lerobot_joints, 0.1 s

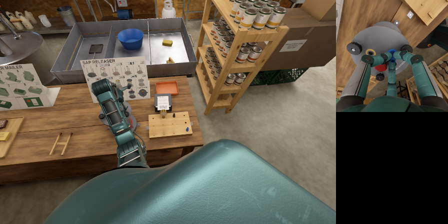R joints 18 32 92 -9 -88 -166, 555 -170 210, -3 3 -100, -83 56 4, 6, tips 0 -9 151, 11 6 151, -10 6 152. Torso joints 759. Base. Head -46 57. Camera 77 -49 841, 38 -39 -84, -72 -69 0
{"j1.pos": 18.1, "j2.pos": 32.1, "j3.pos": 92.3, "j4.pos": -9.2, "j5.pos": -88.0, "j6.pos": -166.5, "grip.pos": 4, "thumb_x.pos": 0.0, "thumb_y.pos": -9.4, "thumb_z.pos": 151.2, "index_x.pos": 11.0, "index_y.pos": 6.4, "index_z.pos": 151.3, "middle_x.pos": -10.2, "middle_y.pos": 5.9, "middle_z.pos": 151.8, "t1.pos": 759.4, "forward.pos": 0.0, "left.pos": 0.0, "turn_left.pos": 0.0, "pan.pos": -46.1, "tilt.pos": 57.3}

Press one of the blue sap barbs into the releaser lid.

{"j1.pos": 18.1, "j2.pos": 31.7, "j3.pos": 90.5, "j4.pos": -9.3, "j5.pos": -86.2, "j6.pos": -166.2, "grip.pos": 21, "thumb_x.pos": 0.0, "thumb_y.pos": 16.3, "thumb_z.pos": 133.4, "index_x.pos": -24.9, "index_y.pos": -10.6, "index_z.pos": 120.4, "middle_x.pos": 26.7, "middle_y.pos": -13.0, "middle_z.pos": 117.1, "t1.pos": 758.9, "forward.pos": 0.0, "left.pos": 0.0, "turn_left.pos": 0.0, "pan.pos": -46.1, "tilt.pos": 57.3}
